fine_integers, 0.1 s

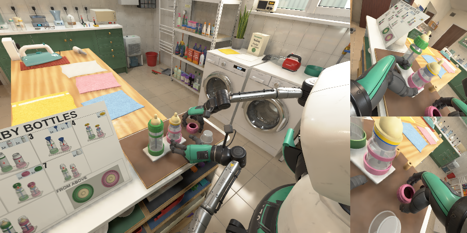R 483 -316 890, 0 1 -100, 100 6 1, 68, tips 14 5 124, 23 89 125, 6 88 126, -10 41 66, -21 39 60. L 442 -169 939, 85 -39 -34, -42 -91 1, 70, tips 15 -5 124, 23 -89 126, 7 -90 125, -10 -41 66, -22 -39 59. Base. Camera 198 234 1420, 46 -64 -61, -78 -62 6
48275,-31615,88960,-21510,-22891,-114,6813,1443,532,12408,2332,8852,12546,647,8839,12551,-972,4063,6557,-2108,3932,5972,44174,-16940,93906,23301,-5019,16359,7001,1504,-451,12425,2339,-8947,12570,681,-8958,12503,-998,-4052,6600,-2164,-3855,5941,0,0,0

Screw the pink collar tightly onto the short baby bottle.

48267,-31608,88980,-21545,-22864,-129,6069,1543,1132,12408,2332,8352,12546,647,8339,12551,-975,4061,6530,-2169,3942,5924,44185,-16922,93922,23301,-5020,16358,7035,1463,-410,12426,2334,-8943,12573,677,-8992,12537,-1006,-4044,6550,-2127,-3859,5926,3,11,0
